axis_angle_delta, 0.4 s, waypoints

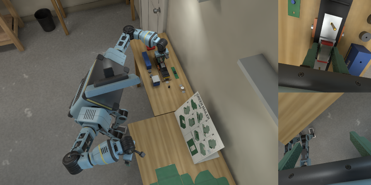R 349 -421 270, 0 0 -100, 0 -100 0, 110. L 408 489 82, 0 0 -100, -89 -45 0, 32. Base. Camera 535 -773 1645, -14 50 -86, 98 20 -4

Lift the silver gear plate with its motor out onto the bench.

right position: 0.0 0.0 0.0
left position: -0.1 -0.1 2.1; rotation: 0.29 -0.94 0.18 0.1; gripper: 0.1
base: 0.0 0.0 0.0
